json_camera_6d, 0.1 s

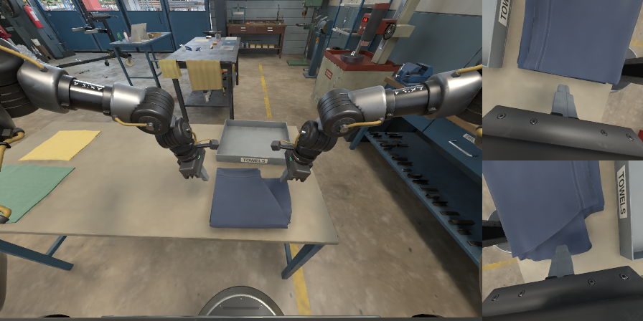R 153 67 577, -23 63 74, 3 -76 65, 0. L -130 61 582, 23 64 73, -4 76 -65, 0. Base. Head 0 45. Camera 1404, 0 -71 -71
{"right": {"position": [0.153, 0.067, 0.577], "rotation": [-0.974, -0.172, -0.149, 0.034, -0.757, 0.652], "gripper": 0.000}, "left": {"position": [-0.130, 0.061, 0.582], "rotation": [0.972, -0.126, -0.200, -0.037, 0.757, -0.653], "gripper": 0.000}, "base": [0.000, 0.000, 0.000], "head": [-0.001, 0.785]}

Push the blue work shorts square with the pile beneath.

{"right": {"position": [0.124, 0.059, 0.596], "rotation": [-0.968, -0.185, -0.172, 0.036, -0.774, 0.632], "gripper": 0.000}, "left": {"position": [-0.114, 0.054, 0.601], "rotation": [0.965, -0.140, -0.220, -0.033, 0.771, -0.636], "gripper": 0.000}, "base": [0.000, 0.000, 0.000], "head": [0.000, 0.785]}
